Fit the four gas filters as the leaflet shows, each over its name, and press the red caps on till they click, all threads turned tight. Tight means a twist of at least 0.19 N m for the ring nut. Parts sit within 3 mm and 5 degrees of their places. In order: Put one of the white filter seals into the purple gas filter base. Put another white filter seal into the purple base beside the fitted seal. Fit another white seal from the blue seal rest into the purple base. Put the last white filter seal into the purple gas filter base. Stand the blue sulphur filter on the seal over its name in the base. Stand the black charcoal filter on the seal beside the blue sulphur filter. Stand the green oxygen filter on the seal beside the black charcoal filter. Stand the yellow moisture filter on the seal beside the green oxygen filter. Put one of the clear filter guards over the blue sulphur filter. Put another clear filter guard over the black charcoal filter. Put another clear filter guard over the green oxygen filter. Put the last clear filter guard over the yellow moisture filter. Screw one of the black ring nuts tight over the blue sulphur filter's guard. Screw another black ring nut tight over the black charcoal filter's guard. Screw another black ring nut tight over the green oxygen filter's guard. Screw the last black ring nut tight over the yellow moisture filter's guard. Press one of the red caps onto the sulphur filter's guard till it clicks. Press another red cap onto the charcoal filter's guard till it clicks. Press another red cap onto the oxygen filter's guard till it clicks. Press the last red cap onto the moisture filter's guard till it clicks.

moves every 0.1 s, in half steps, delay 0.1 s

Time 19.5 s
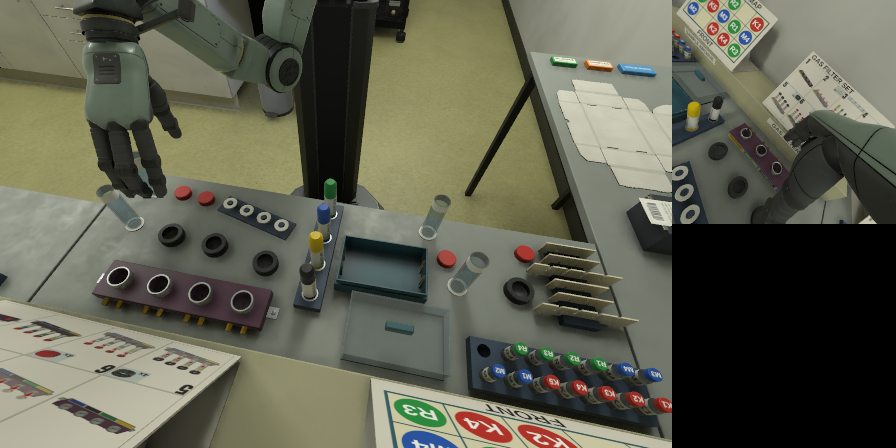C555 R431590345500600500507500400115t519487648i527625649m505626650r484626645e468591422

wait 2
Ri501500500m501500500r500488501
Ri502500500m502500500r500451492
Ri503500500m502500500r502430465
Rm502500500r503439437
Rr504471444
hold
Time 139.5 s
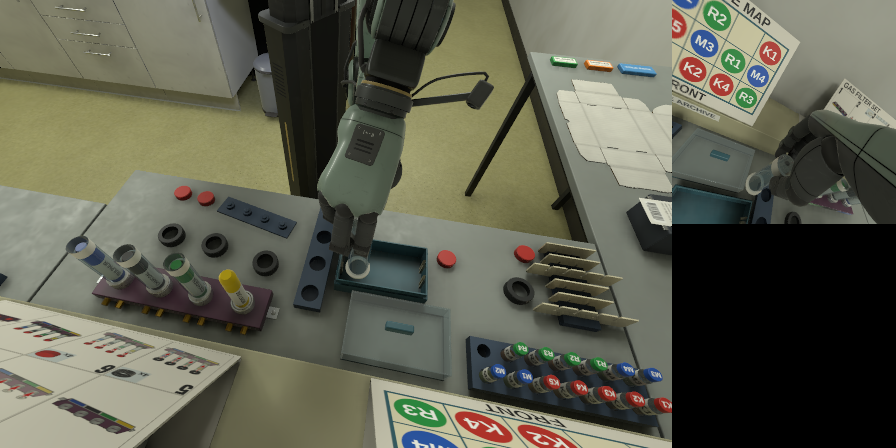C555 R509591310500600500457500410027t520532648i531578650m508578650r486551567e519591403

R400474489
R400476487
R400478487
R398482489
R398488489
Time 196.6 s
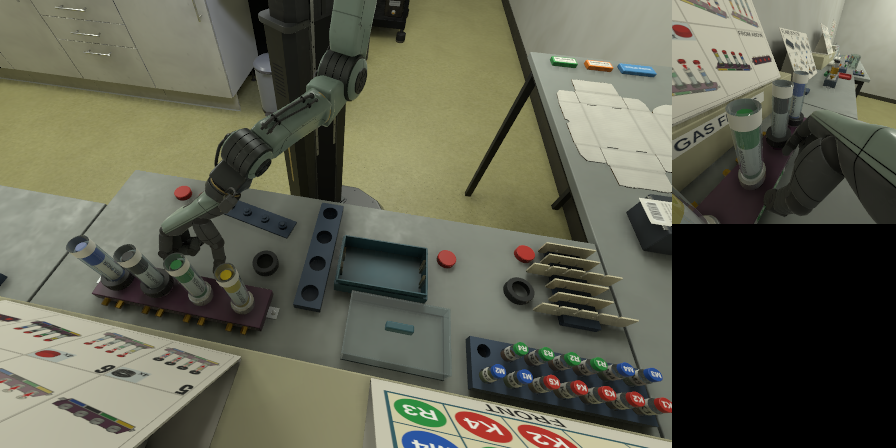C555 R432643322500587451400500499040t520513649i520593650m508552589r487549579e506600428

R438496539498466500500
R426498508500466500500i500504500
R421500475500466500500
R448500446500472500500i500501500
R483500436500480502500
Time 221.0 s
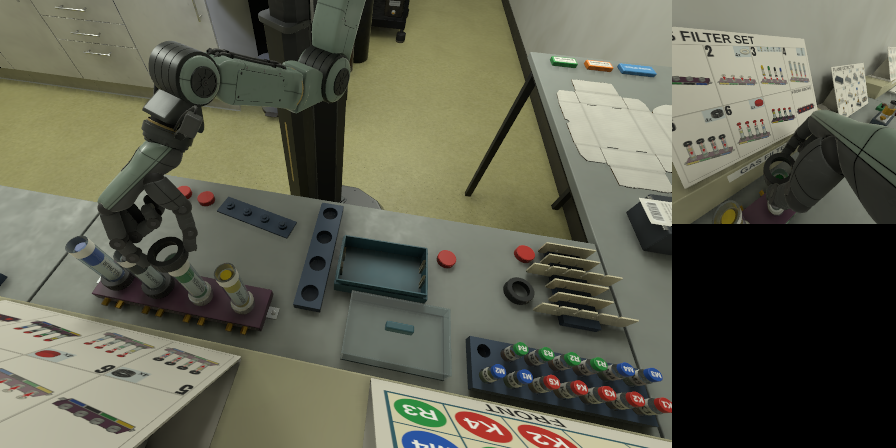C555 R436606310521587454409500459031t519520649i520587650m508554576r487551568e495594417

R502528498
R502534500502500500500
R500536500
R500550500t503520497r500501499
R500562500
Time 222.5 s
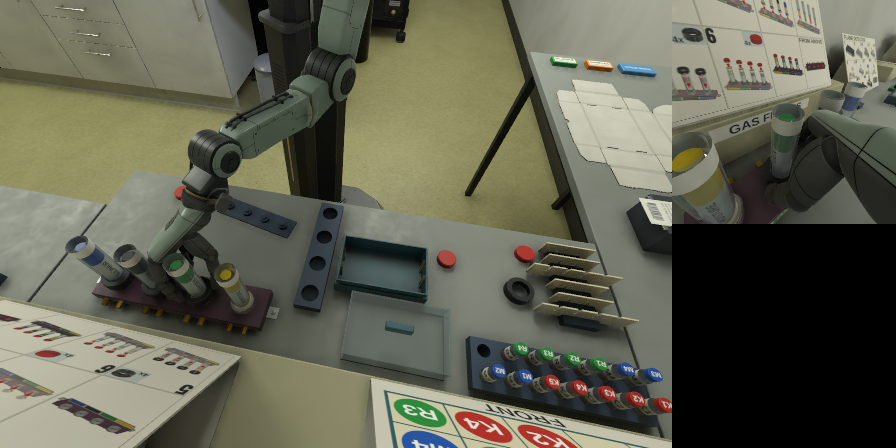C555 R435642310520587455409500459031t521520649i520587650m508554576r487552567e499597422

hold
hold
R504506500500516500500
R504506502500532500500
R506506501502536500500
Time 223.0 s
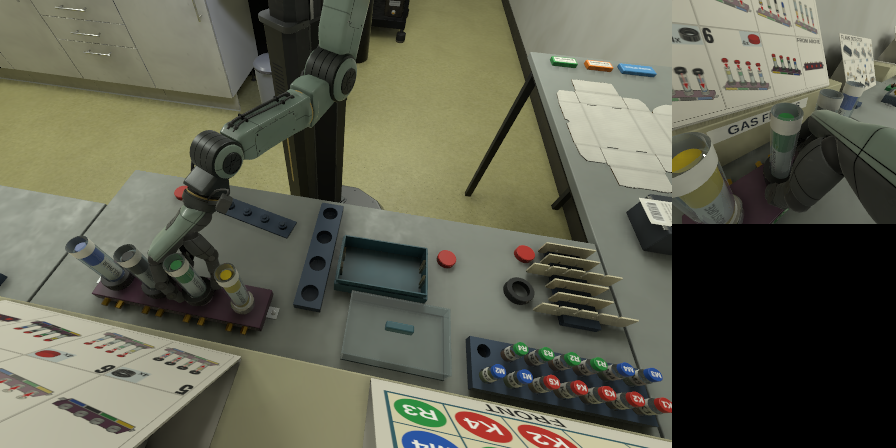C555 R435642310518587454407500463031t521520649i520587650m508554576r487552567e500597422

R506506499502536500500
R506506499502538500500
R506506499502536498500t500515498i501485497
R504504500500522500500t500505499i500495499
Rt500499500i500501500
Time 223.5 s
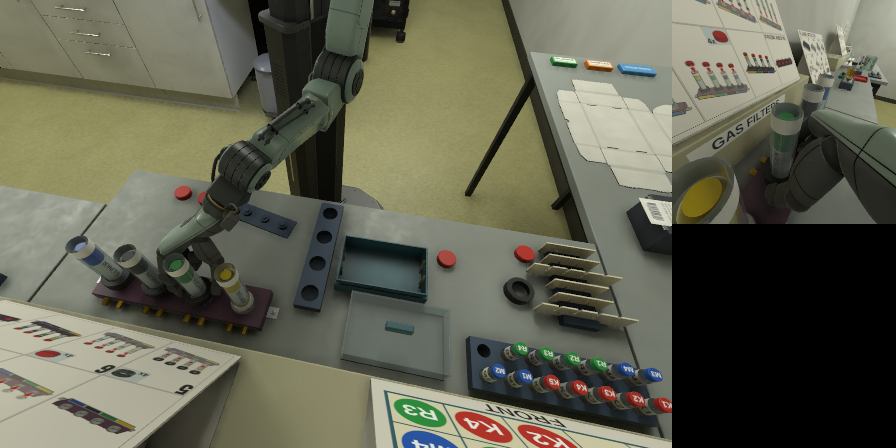C555 R435642310502587450400500496031t521520649i520587650m508554576r487552567e504597420

hold
R500506500502498498500t500499500
R498502502500482498500t500499500i501500500
R497498506500464500500t500497500i500502500
R497496510500456500500t500494500i500508500m500499504r500498504
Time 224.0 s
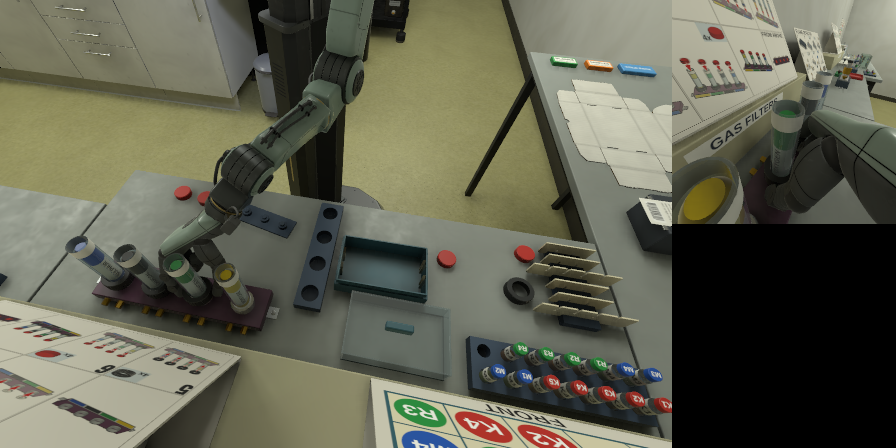C555 R436643310504587450400501493034t521518649i520590650m508554576r487552567e504597420

R497496510498456500500t499494500i499511500m500500507r500497507
R503496506498468500500t499497500m500500507r500497509
R516498502500486500500i500502500m500500507r500499507
R524500513500500500500m499499506r500500505
R520500532500512500500m499499505r500500503
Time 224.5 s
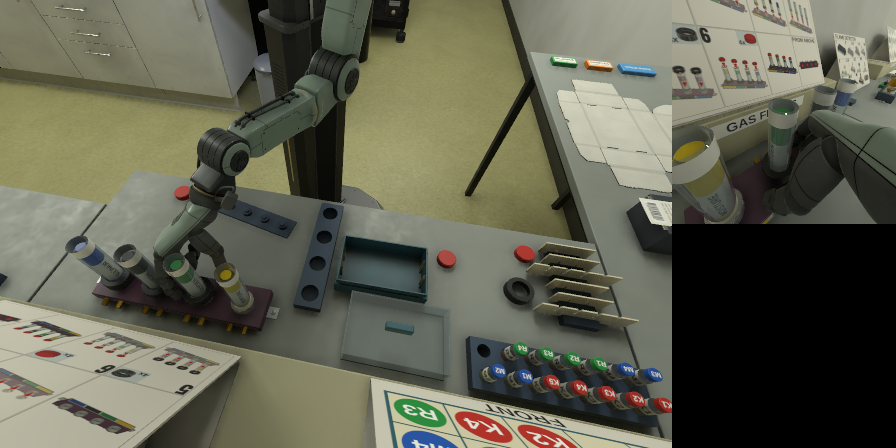C555 R437643312519587454407500463045t520513649i519601650m508553584r487548576e502598425

R528502537500522500500i500494500r500500502
R546502529500530500500i500491500m500500502
R555502508500536500500i501489500r500500501
R558502481500538500500i502487500
R555502472500534500500i503488500
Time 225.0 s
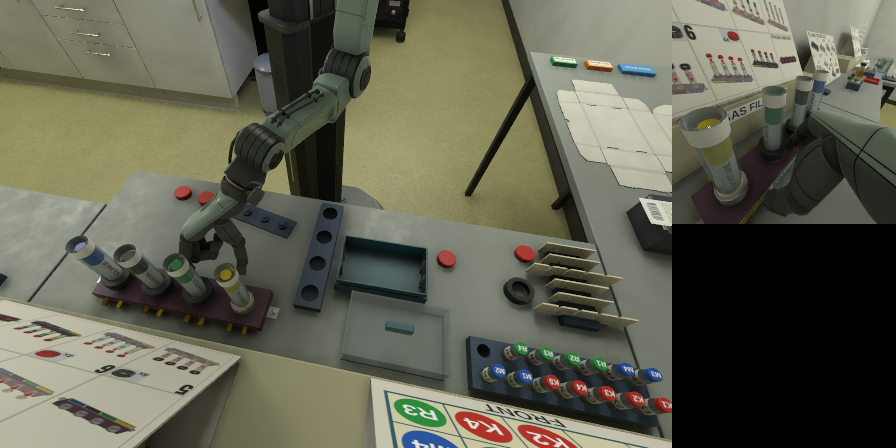C555 R445643319507587451401500485046t520513649i517604650m508552589r487549579e510601432

R544500481498516500500i504486500
R521502504500498498500
R480502533500482498500i500503500
R449498546498470498500i499506500
R434498536500466498500i499507500
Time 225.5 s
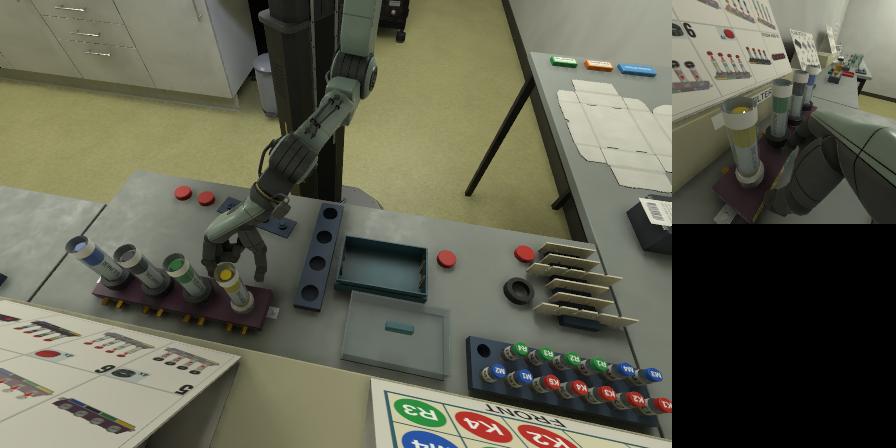C555 R452643319502587450400500496040t520513649i521592650m508552590r487549580e513601433

R424500501500464500500
R427500464500468502500
R457500438500476502500
R491498439500484500500
R516498466500492500500
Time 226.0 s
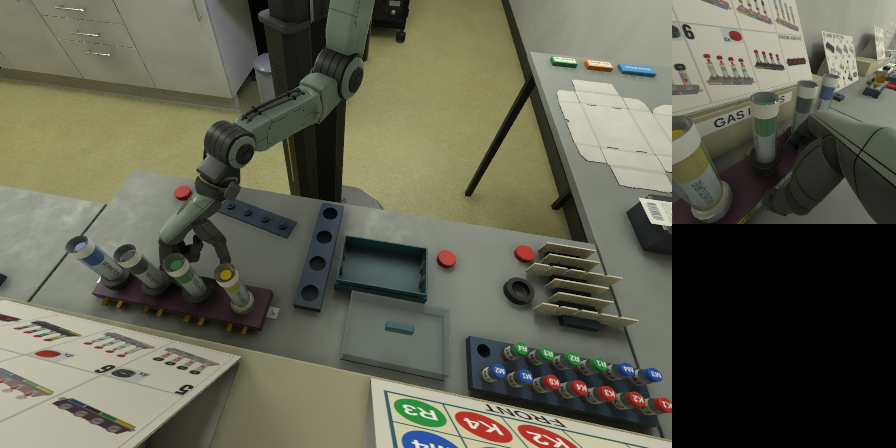C555 R435643316517587453406500466043t520513649i520599649m508552590r487549580e503599428

R526498499500500502500
R523500528498508502500
R526500537500518500500
R542502531500528498500i500493501
R554502514500534500500i501491501
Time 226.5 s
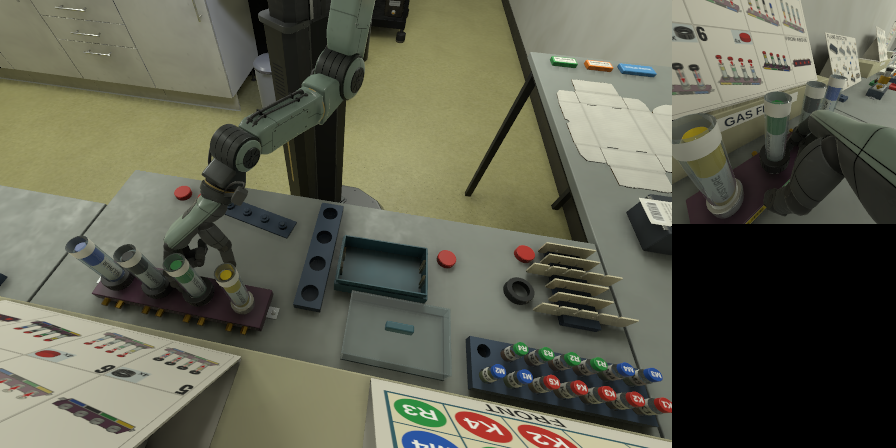C555 R440643317515587452405500470046t520513649i519605649m508552590r487549580e506600429

R559502489500536500500i501489501
R557504471500536500500i502488501
R548502476500524500500i503487501
R534502494500504498500i504487500
R495504523500486498500i501498500
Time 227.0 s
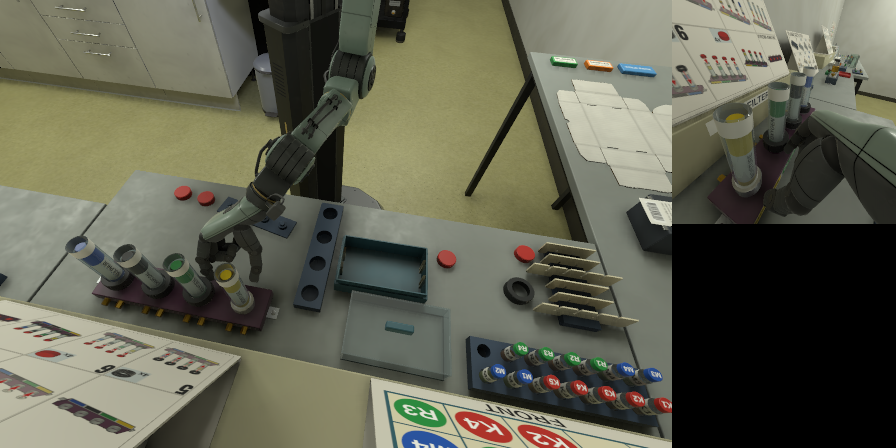C555 R452643317498587450400499502042t520513649i519596650m508552590r487549580e512601430

R458500541500472498500t500501500i500504500
R438498543500466500500i499506500
R425498513498464500500i499505500
R423502477500466500500
R447500444500472500500
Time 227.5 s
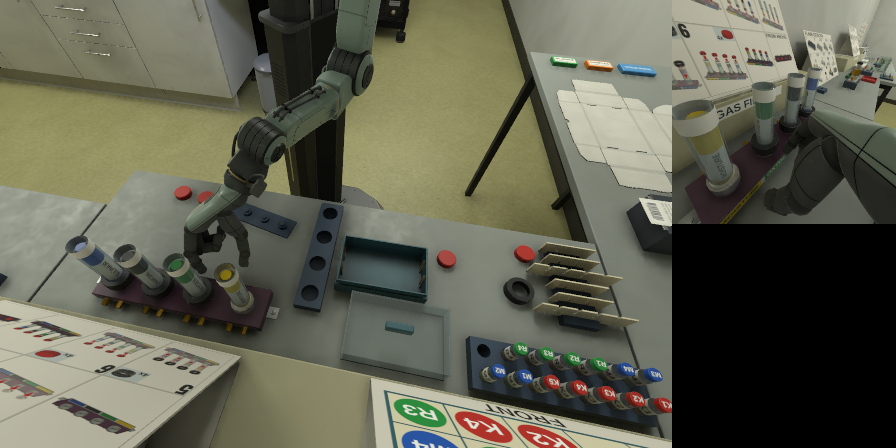C555 R442643324511586451402500478042t520514649i520597650m508552590r487549580e509601435

R482498432500480500500
R511498456500490502500
R525498489
R527500521500508500500
R520500536500514500500
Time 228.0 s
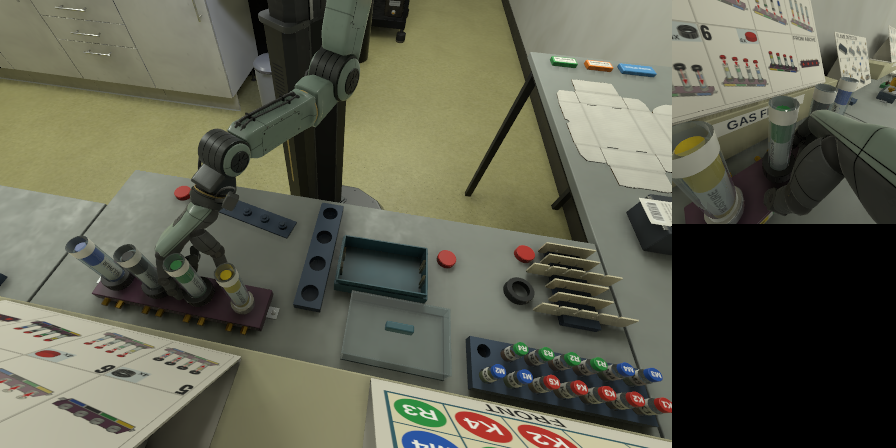C555 R437643312518587454407500463043t520514649i519601650m508552590r487549580e502598425

R513502527500510500500i501494500
Ri501492500
Ri501492499
Ri501492499
R508500499500502500500i501491500
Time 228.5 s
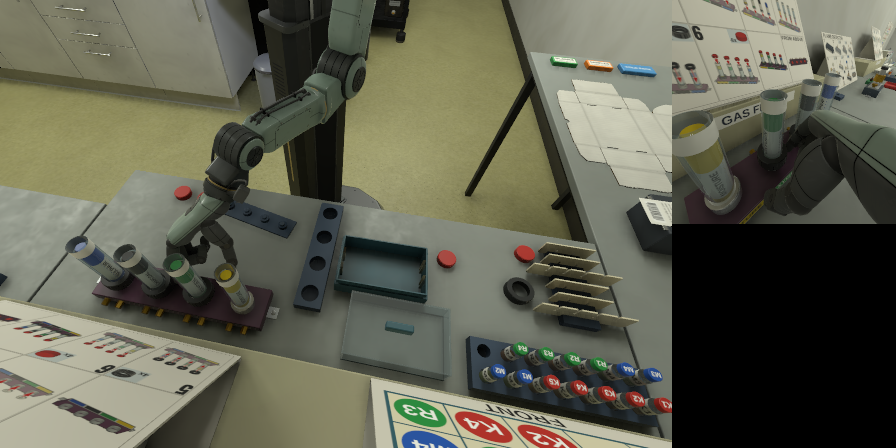C555 R439643317515587452405500469044t520514649i519602650m508552590r487549580e506600430

R531500505500514500500
R551500508500528500500i502491500
R560502495500534500500
R559502473500536500500i503489500
R553500472500528500500i504488500
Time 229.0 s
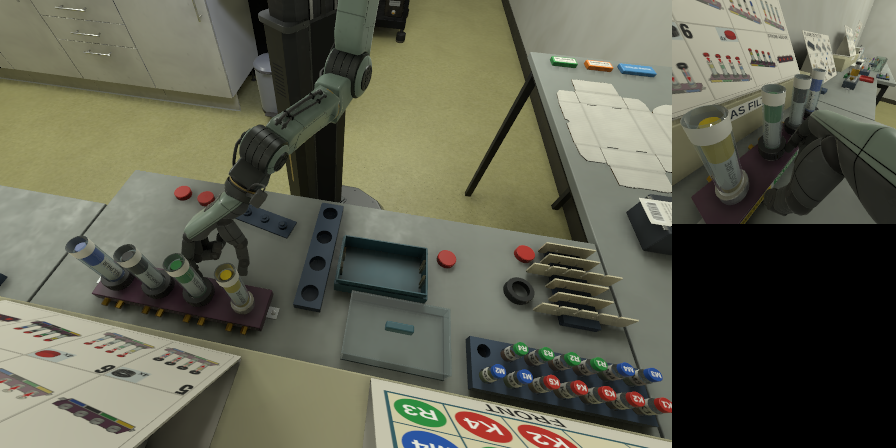C555 R446643319505587451401500488044t520514649i518602649m508552590r487549580e510601432

R537500488
R504504520500492498500i501500501
R468500540500476498500i499506501
R445496547498468498500i498507500
R430498520498466500500
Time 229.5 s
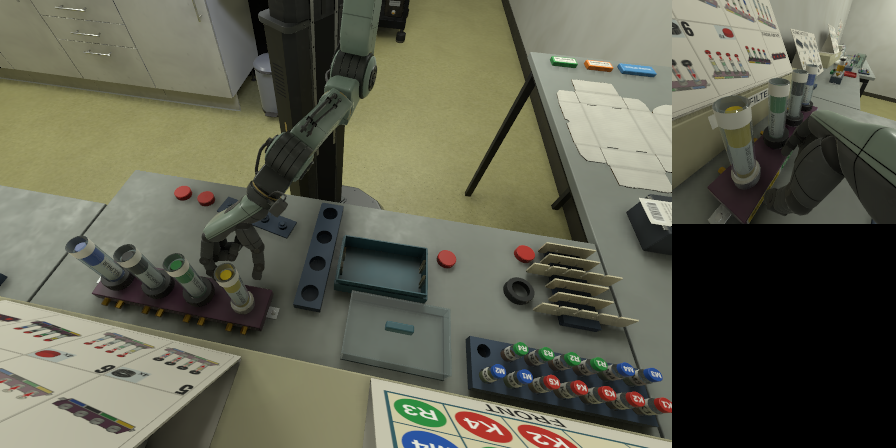C555 R451644320503587451400500493039t520514649i521593650m508552590r487549580e513602434

R420502485500464500500i499503500
R438500453500470500500
R470498433500478502500
R504498447500486502500
R524498479
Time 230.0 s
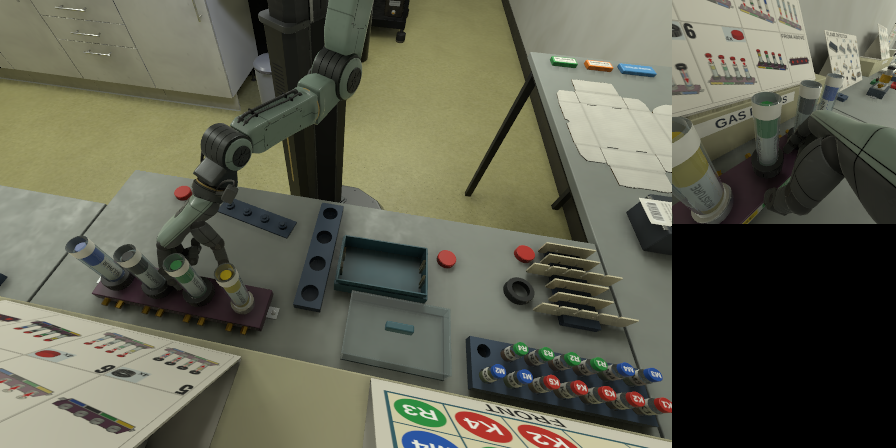C555 R435644315518586453406500465042t520514649i519599650m508552590r487549580e502598426

R527500511500504500500
R522500534500514500500
R530502537500522500500i501494500
R549502525500530500500i501492500
R559502503502536500500i501491500
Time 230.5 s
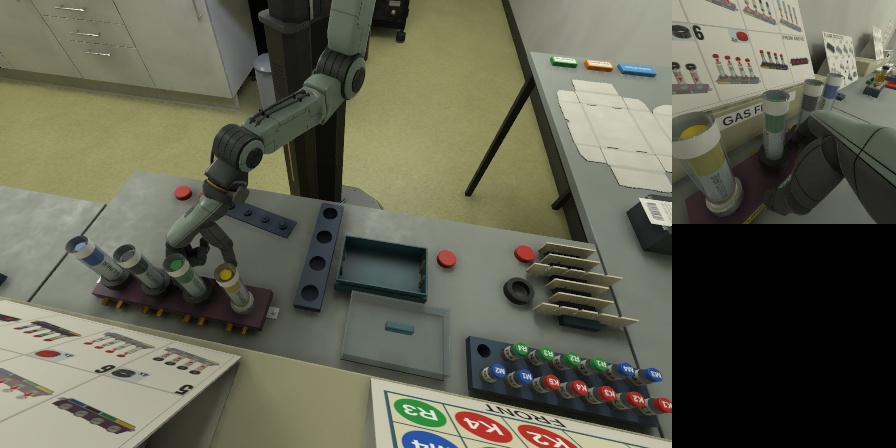C555 R440643318514586452404500472046t520514649i518605650m508552590r487549580e506600430

R560502479502538500500i502489500
R553502472500532500500i503489500
R542502483498514500500i504488500
R519502506498496500500i503493500
R480502533500480498500i500501500
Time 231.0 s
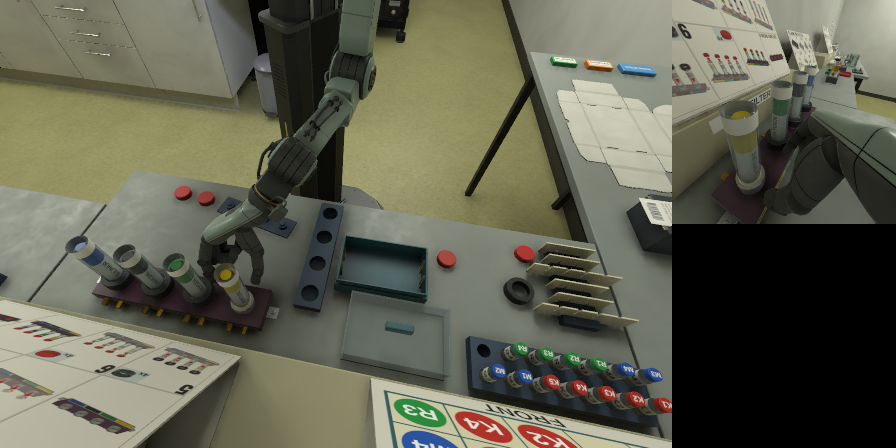C555 R453643316499587450400499501040t520514649i520594649m508552590r487549580e512601430

R449498546500470498500i499505500
R433498532500466500500
R421500497500466500500i499504500
R429500462500468500500
R461498436500474500500
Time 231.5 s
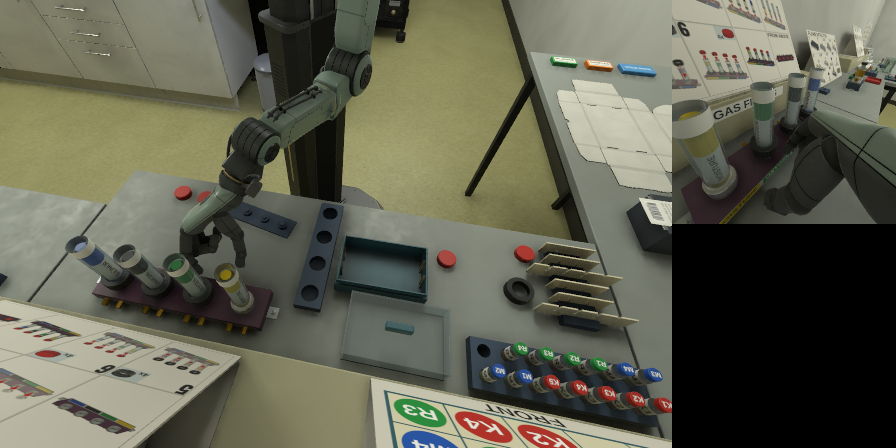C555 R440644323512587452403500476042t520514649i520598649m508552590r487549580e508601434

R495498440500484500500
R518498468
R528500503500502502500
R523500530500510502500
R526502537500518500500
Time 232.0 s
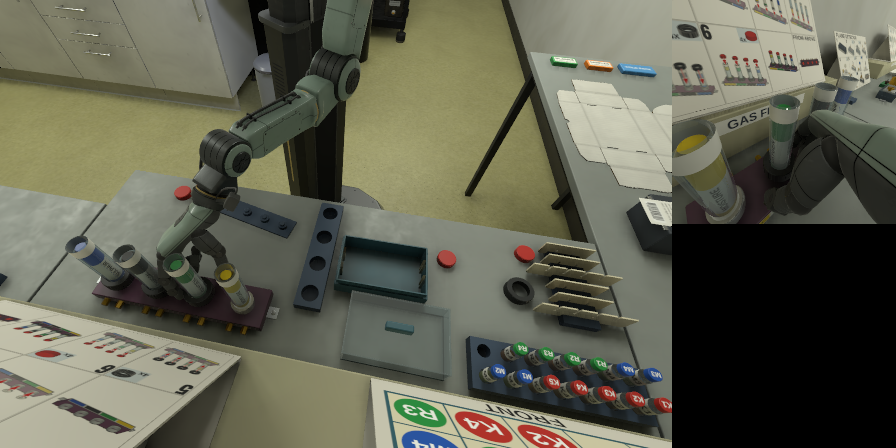C555 R438643313518587453407500464044t520514649i519602649m508552590r487549580e502598426

R544502529500528500500i501493501
R556502512500536500500i501491501
R561502487500538500500i502490501
R557502471500536500500i503489501
R546502479500520500500i504487501
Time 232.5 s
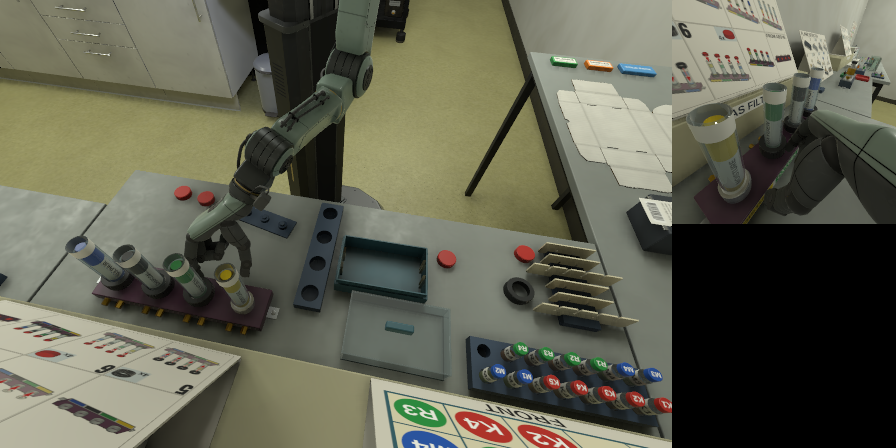C555 R447643319504587450400499492046t520514649i517605650m508552590r487549580e511601432

R530502497i504489500
R491504525500484498500i501499500
R457500543500470498500i499505500
R436496541500466498500
R424498509498466500500i499504500
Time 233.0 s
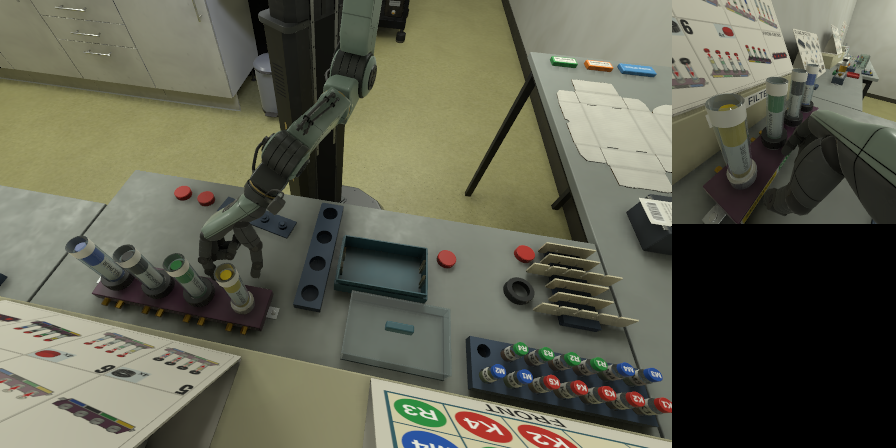C555 R450644321505587451400500490040t520514649i521594650m508552590r487549580e512602435

R424502472500466500500
R451500441500472500500
R484498433500482500500
R512498460500490502500
R527498493500498502500
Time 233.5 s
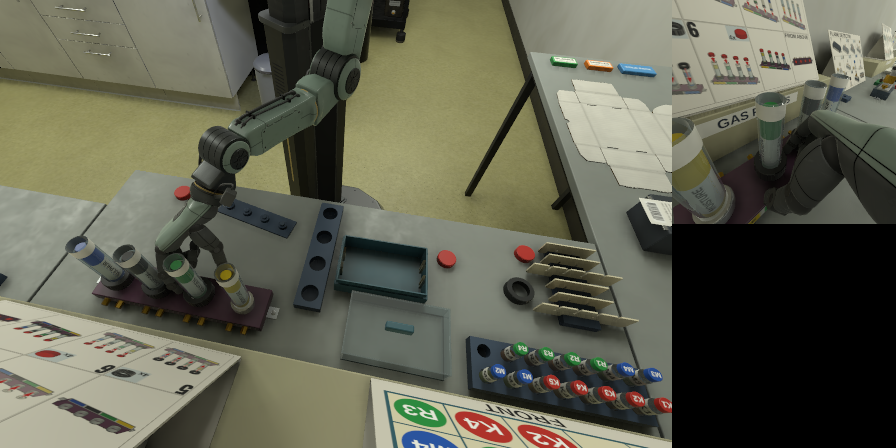C555 R435644314518587453407501464042t520514649i520598650m508552590r487549580e501598425

R527498523500508500500
R518500536500514500500
R511502525i500493500
R507500507i500492499
hold
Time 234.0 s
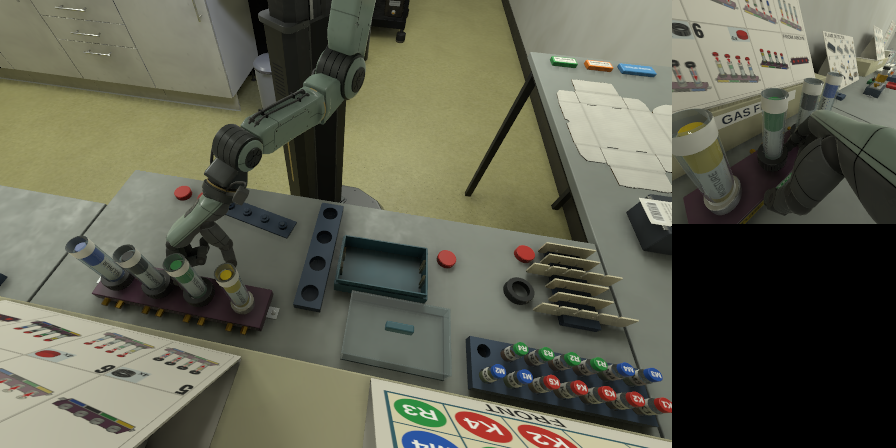C555 R439644317515587453405500469045t520514649i519603650m508552590r487549580e505600430

R504500498500500500500i501492499
hold
R510500501500504500500i502493500
R531500507500516500500i502493501
R551500508500528500500i502492501
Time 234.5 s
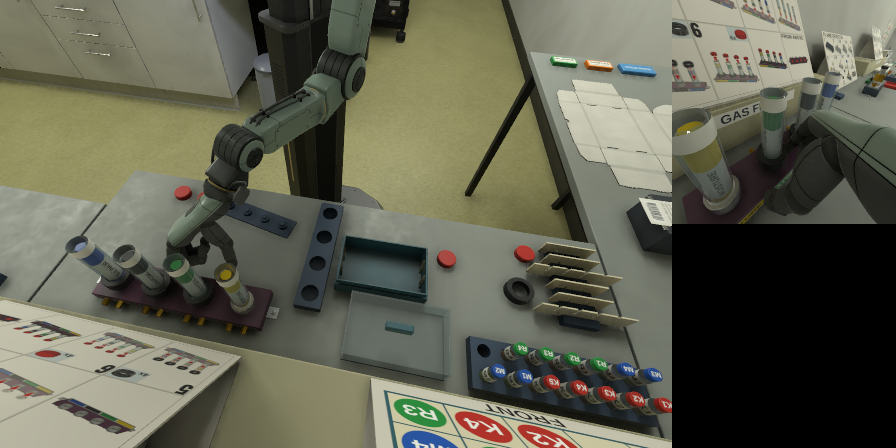C555 R439644318515587452404500470043t520514649i518600649m508552590r487549580e506600430

R559502491500536500500i503491501
R561502471500538500500i503490500
R553502474498526500500i504489500
R537502490i504490500
R501504522500490498500i501499500
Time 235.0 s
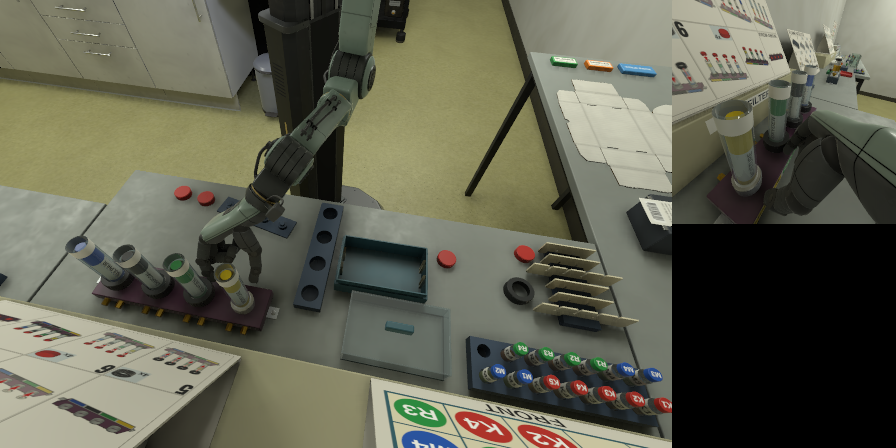C555 R452644317499586450400499501040t520514649i520594650m508552590r487549580e512601429

R464498540500474498500i499505500
R443496545500466498500i498507500
R430498518500466500500
R420502483500466500500i499503500
R440500450500470500500
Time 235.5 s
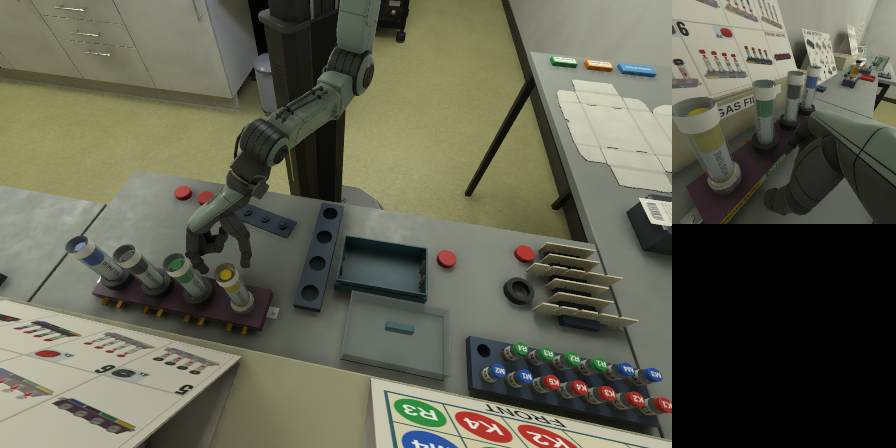C555 R443644324510587451402500479042t520514649i520597650m508552590r487549580e510602435

R474498432500478502500
R506498449500488502500
R524498481
R528500513500506500500
R522500536500514500500
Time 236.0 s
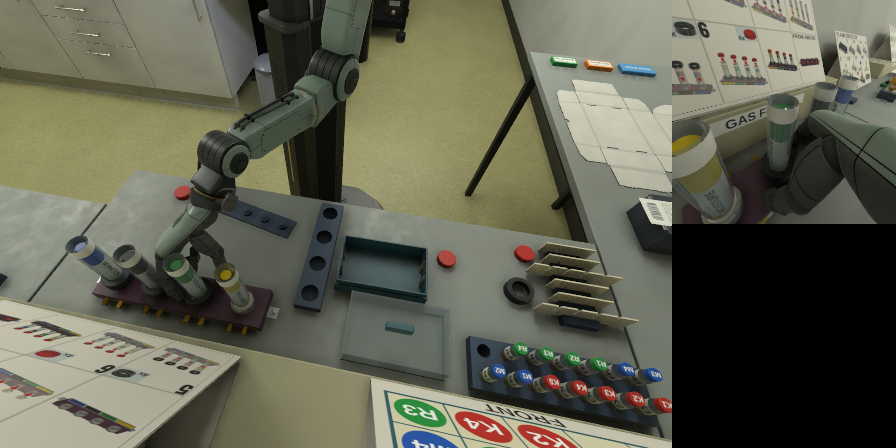C555 R437644312519587454407500463043t520514649i519599650m508552590r487549580e502598425

R532502537500522500500
R549502525500530500500i501493500
R559502501500536500500i501491501
R560502477500538500500i502490501
R553502472500532500500i503489501
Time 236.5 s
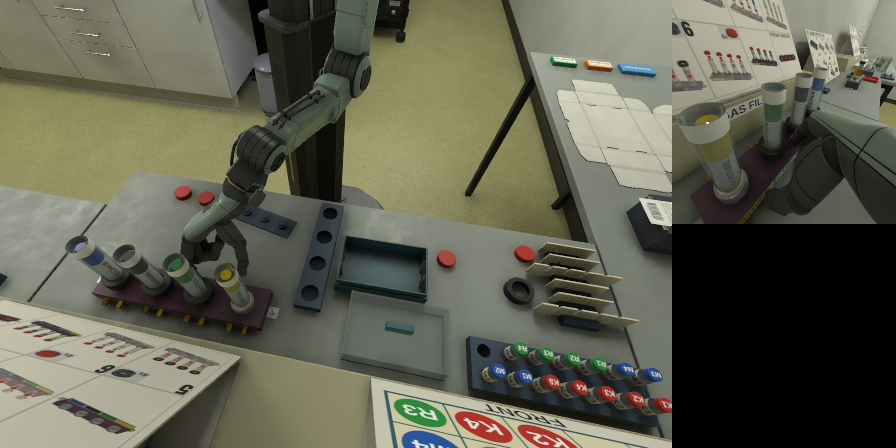C555 R446644319507587450401500486045t520514649i517605649m508552590r487549580e510601432

R543502485i504486500
R519502506498492498500i504486500
R479504531500478498500i501498500
R447500544500468500500i499505500
R431496530500464500500
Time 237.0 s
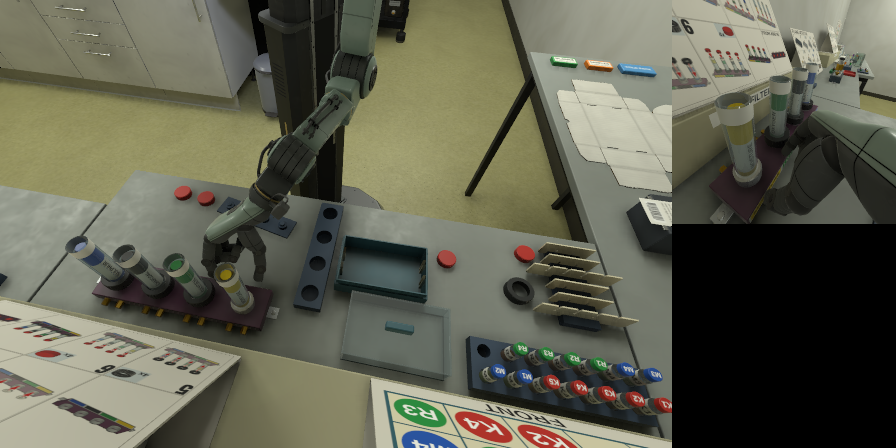C555 R452645320503587450400500495039t520514649i521592650m508552590r487549580e513602434

R421498495500466500500i499504500
R433500459500470500500
R464500434500476500500
R497500442500484502500
R521498471
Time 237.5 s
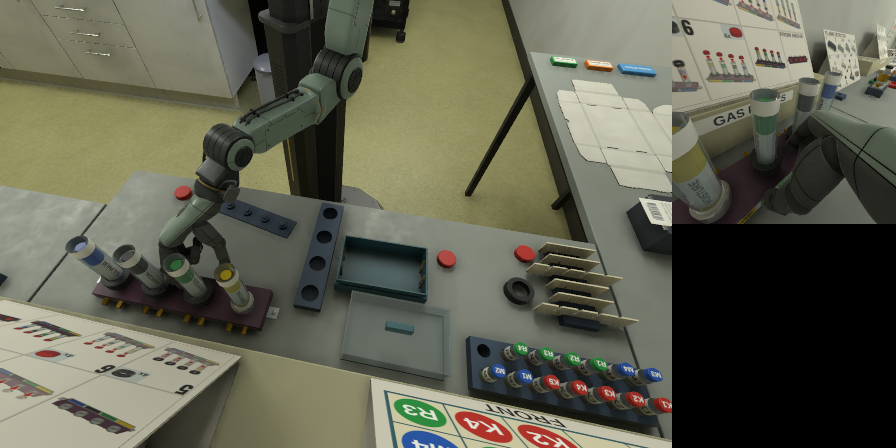C555 R435644316518587453406500466042t520514649i519598650m508552590r487549580e502599427

R527498507500502500500
R522498532498510500500
R528502537500520500500
R545504527502530500500i501494500
R557504508500536500500i501492500
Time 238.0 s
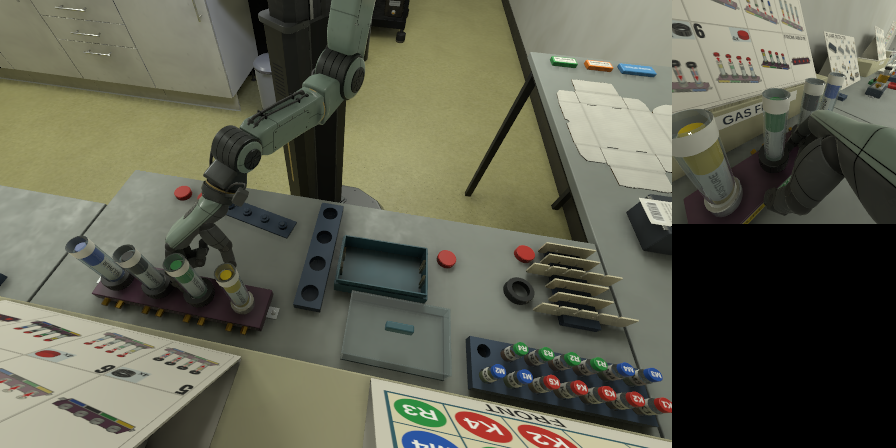C555 R440644317514587452404500470045t520514649i519604650m508552590r487549580e506600430

R561504485500538500500i502490500
R557502471500534500500i503487501
R537500474500520500500i504484501
R520498478i505480501
Ri505477500
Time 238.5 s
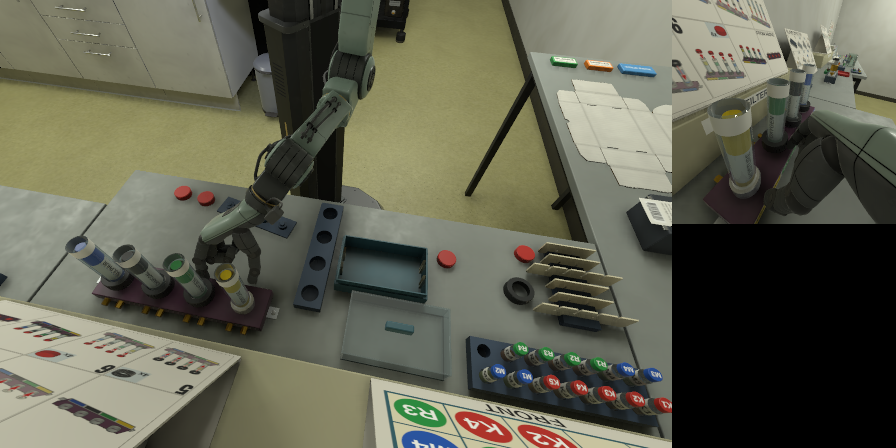C555 R450645317497587451400499504048t520514649i516611649m508552590r487549580e512600429

Ri506474500
Ri506472500
Ri506471499
Ri507470499
Ri507470498
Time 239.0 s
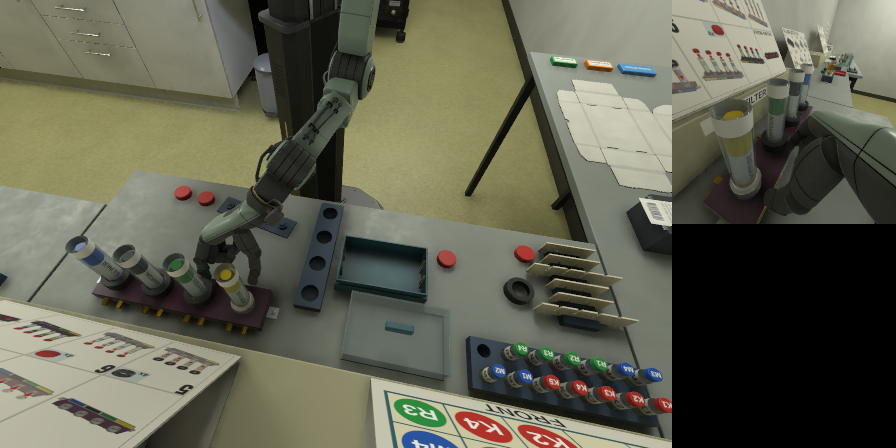C555 R450644317497587451400499505047t520514649i517607649m508552590r487549580e512600428

Ri507469498
R512500481i507470497
Ri507470497
R521500490i507470497
R528500501496490498500i507470497
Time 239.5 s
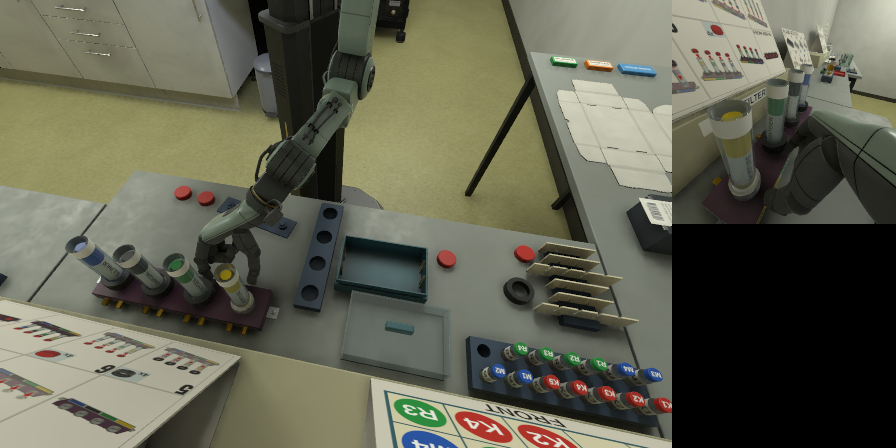C555 R450644318497587451400499505044t520514649i517602650m508552590r487549580e512600428

R499502524500482498500i500502501
R460500541500470498500i496520503
R437498543500466500500i496523503
R423498513498464500500i497515501
R421500481498466500500
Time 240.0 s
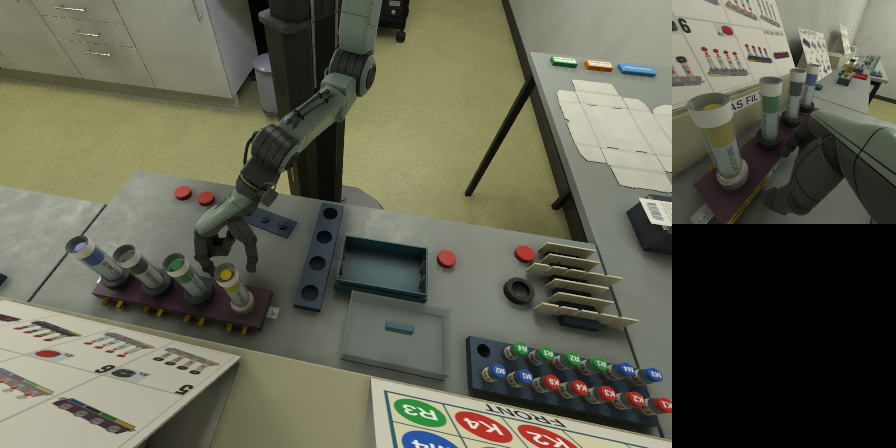C555 R446644323508587451401500485039t520514649i521592650m508552590r487549580e512602436

R450500467500478500500
R484500468500490500500
R500498466500494502500
R502496462500492502500
R500498462500492500500
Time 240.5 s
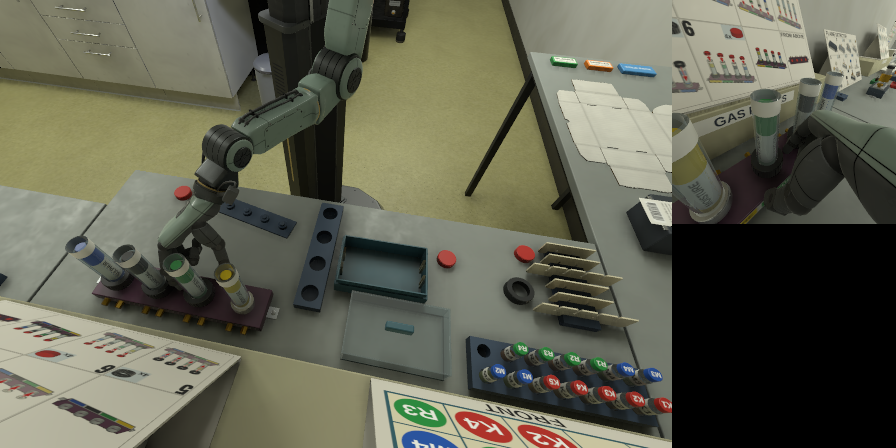C555 R435644316517586453406500466042t520514649i520598650m508552590r487549580e503599427

R499500470500496500500t500503500i500499500
R500500482500498500500t500506500i500496500
hold
Rt500505500i500495500
R500498502t500504500i500495500
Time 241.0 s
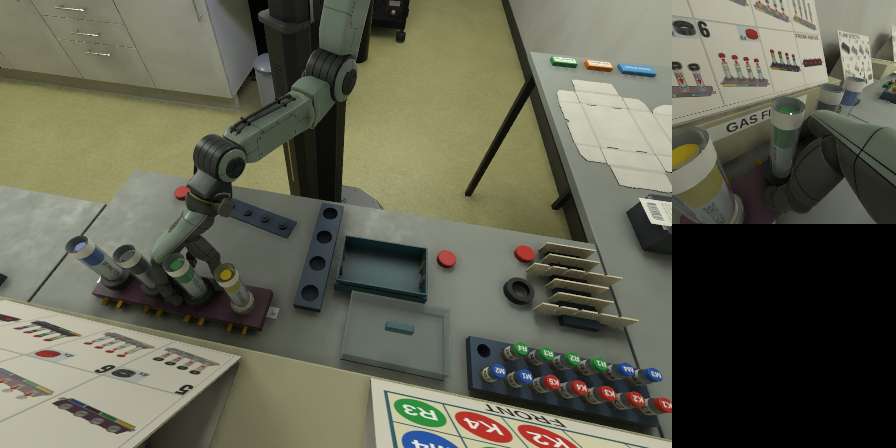C555 R435644310519587454407500462036t520518649i520595650m508552590r487549580e500597422

Ri500495500
Rt500498500i500494500
Ri500494500
Rt500505499i500495499
Rt500515498i501487497m500500497r500500497
Rt501523496i502479495m500500496r500500496
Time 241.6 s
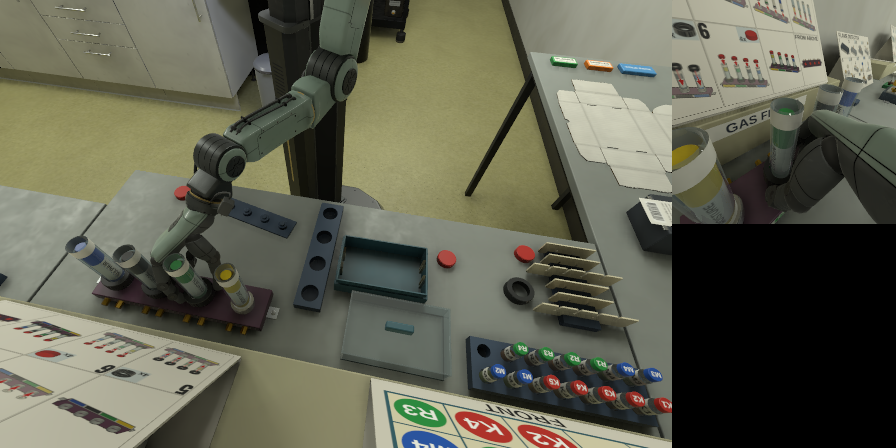C555 R435644310519587454407500462033t520518649i520589651m508552590r487549580e500597422

Rt502524496i503477495
R500498502500502500500t502524496i503476495m500500496r500500497
R502500502500514500500m500500496r500500497
R502500502500526500500r500500497
R504500502500532500500m500500496r500500497
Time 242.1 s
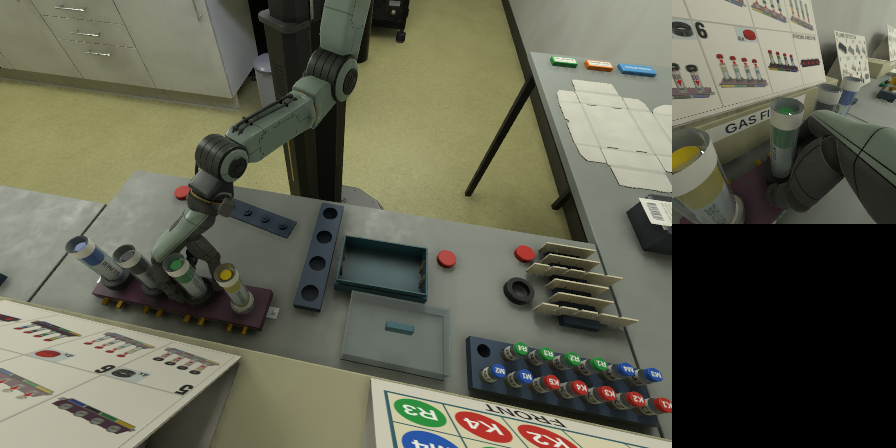C555 R435644310517586453406500466030t518521649i520588650m508553584r487549575e501597422

R504502502500534502500t506523496i503477494m500500496r500501497
R504502502500536502500
R504502502500536500500t510523496m500500497r500501497
R502502502502536500500
R504502498500536502500t512523496m500501498r500501497
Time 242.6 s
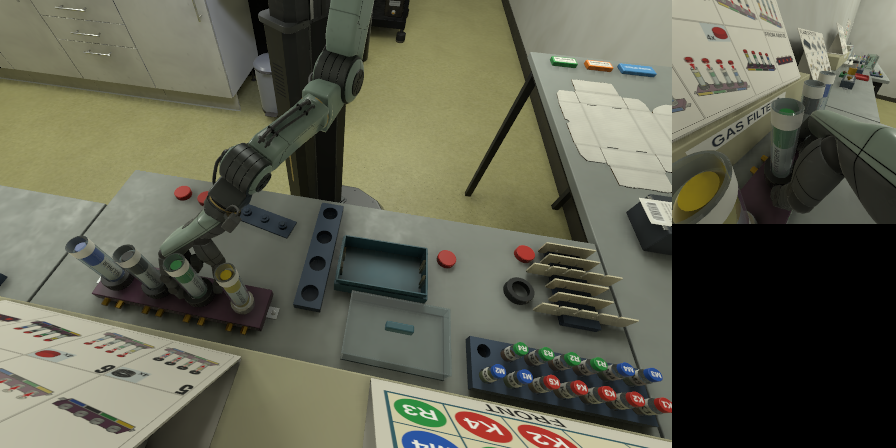C555 R436644310503586450400501496029t513522648i521588650m508553578r487550570e504597420

R505502493500534502500
R503502494500532502500t514524496m500501499r500502499
R502500496500522500500
hold
hold
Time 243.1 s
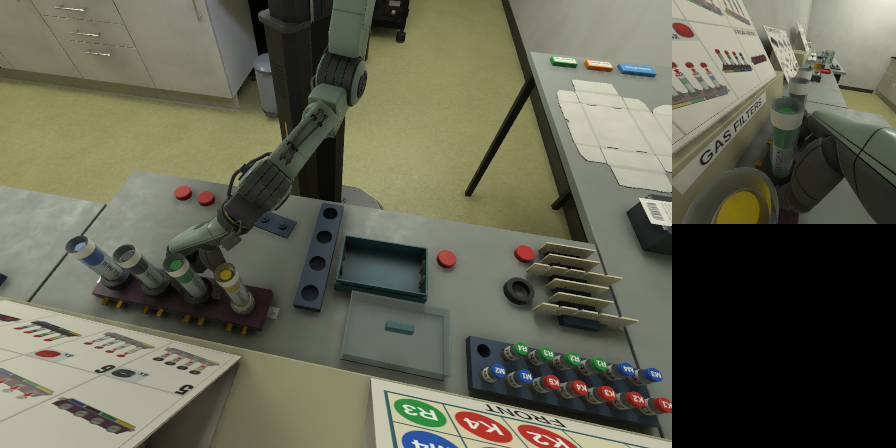C555 R436644310489586451403500522030t514521648i521588650m508554576r487552568e505595415

R500500500t510518497i500483496
R502500502t504506500i500494499
Rt500499500i500501500
R500500504
Rt500499500
